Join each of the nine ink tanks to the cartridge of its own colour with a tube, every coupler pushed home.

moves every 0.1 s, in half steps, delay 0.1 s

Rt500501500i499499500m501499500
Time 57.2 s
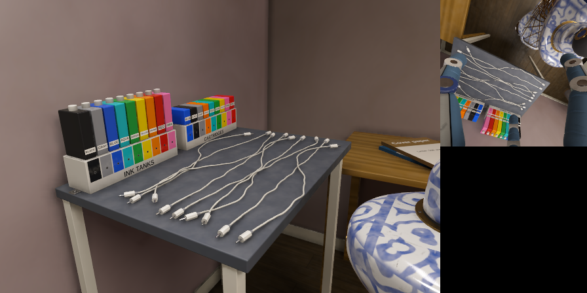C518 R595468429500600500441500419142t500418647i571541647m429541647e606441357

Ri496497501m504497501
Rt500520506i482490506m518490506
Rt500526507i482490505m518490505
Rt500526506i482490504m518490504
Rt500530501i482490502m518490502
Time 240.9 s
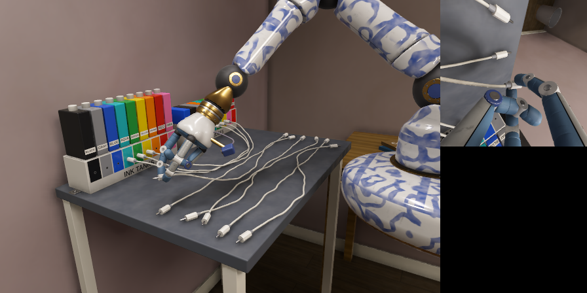C518 R467564413440574469434433466019t500528602i512503648m488503648e565466452

R467488534503536497500
R468492536502536494500
R468494536502538494500
R468494535502538494500
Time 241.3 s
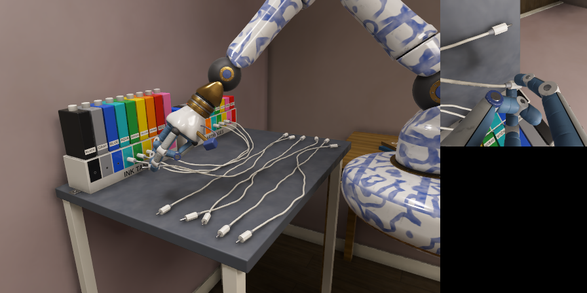C518 R460562421436576486426435485019t500528602i512503648m488503648e561462436

R467496534502536494500
R466498536502536496500
R466502536502538496500
R466504536502538494500
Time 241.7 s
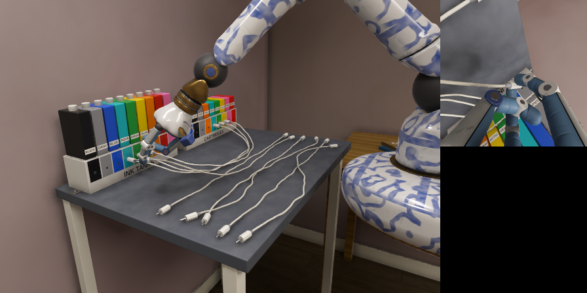C518 R454561428437578501422437503019t500528602i512503648m488503648e557462425

R466508536502536494500
R467512534502536496500
R467516534500538496500
R466522531500538494500
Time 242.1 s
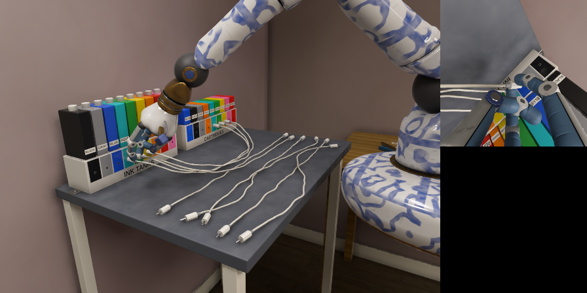C518 R446562436443580519425440527019t500528603i512503648m488503648e548471411

R466530529500534496500
R468538526501526498500
R473540523501516498500
R484528513
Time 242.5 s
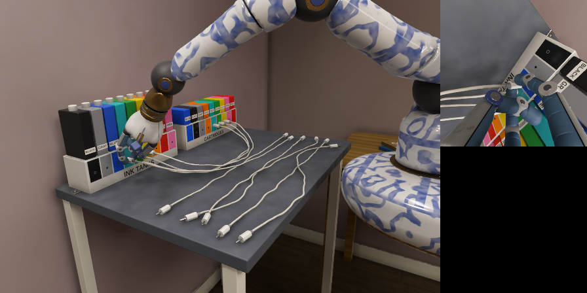C518 R440568442451582530430442542019t500528602i512503648m488503648e542481407

R496510505500502500500
R502500501
hold
hold
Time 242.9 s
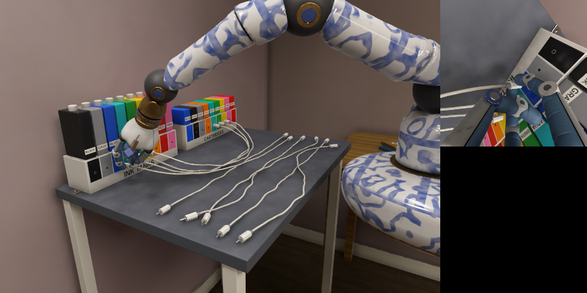C518 R438571444452582531431443545019t500528603i512503648m488503648e539485407

R503500499502504501500
R504500500501506503500
R500500500499506502500
R495498507
